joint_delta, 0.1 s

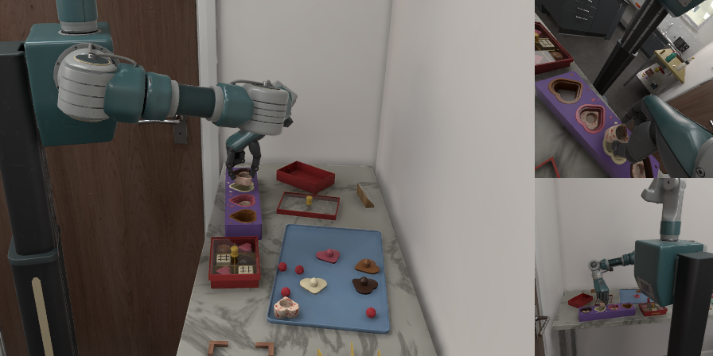R joints 78 -2 -98 66 -64 94 65, 414 134 91, -1 -1 -100, -100 -5 1, 22, tips 15 21 124, 15 71 126, 7 45 64, -10 43 57, -22 41 53. Torso joints 809. Base. Camera 97 -1210 716, 25 87 -42, 96 -27 1

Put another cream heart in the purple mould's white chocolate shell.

R470497538494473467582485t500507499i501493499m500500500r500500500l500500500 B500500500
